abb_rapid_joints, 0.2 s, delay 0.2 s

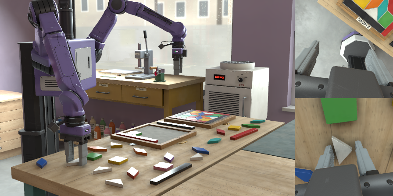R joints 157 41 -42 109 -14 -33 -99, 318 -563 16, 0 0 -100, 96 -29 0, 44. L joints 154 4 -5 93 19 -72 15, 529 294 224, 0 0 -100, 0 -100 0, 94. Torso joints 765. Base. Camera 833 -1747 445, -22 96 -17, 98 22 -1
T_ROB_R: MoveAbsJ [157.5,40.6,-41.8,108.7,-14.4,-33.4,-99.2], vmax, fine, tool0;
T_ROB_R: g_MoveTo 44.1;
T_ROB_L: MoveAbsJ [154.0,3.6,-4.6,92.6,18.7,-72.1,15.0], vmax, fine, tool0;
T_ROB_L: g_MoveTo 94.0;
Set_torso [765.3];
Set_base [0.0,0.0,0.0];

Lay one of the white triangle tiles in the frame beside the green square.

T_ROB_R: MoveAbsJ [158.3,40.1,-42.2,108.9,-14.1,-34.2,-99.1], vmax, fine, tool0;
T_ROB_R: g_MoveTo 26.4;
Set_base [0.2,0.0,0.0];
